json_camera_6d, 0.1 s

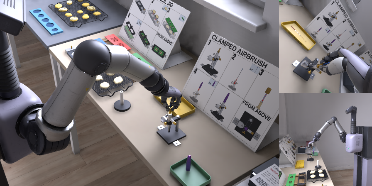R 109 53 1304, 0 80 60, 89 -28 37, 2, tips 12 32 104, 20 46 105, 5 47 105, -8 35 48. Base. Camera 972, -1 -80 -61
{"arm": {"position": [0.109, 0.053, 1.304], "rotation": [-0.461, -0.535, 0.708, 0.887, -0.280, 0.367], "gripper": 0.002, "thumb": [0.012, 0.032, 0.104], "index": [0.020, 0.046, 0.105], "middle": [0.005, 0.047, 0.105], "ring": [-0.008, 0.035, 0.048]}, "base": [0.000, 0.000, 0.000]}

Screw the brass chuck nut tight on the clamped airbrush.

{"arm": {"position": [0.110, 0.052, 1.305], "rotation": [0.115, -0.602, 0.790, 0.993, 0.062, -0.097], "gripper": 0.000, "thumb": [0.014, 0.040, 0.101], "index": [0.019, 0.042, 0.104], "middle": [0.005, 0.042, 0.103], "ring": [-0.008, 0.036, 0.047]}, "base": [0.000, 0.000, 0.000]}
